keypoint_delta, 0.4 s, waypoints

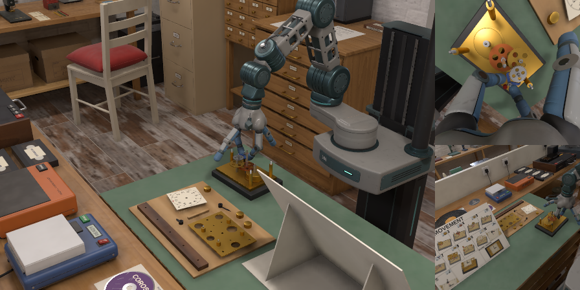R 82 833 1507, -10 99 -7, -62 0 78, 15, tips 0 -17 157, 118 0 143, 0 17 157, -119 0 142. Base. Camera 1725, 0 47 88, 100 1 0

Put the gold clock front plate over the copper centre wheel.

R500489500503499497497499504t500499500i506500495m500501500r496500497 B500500500
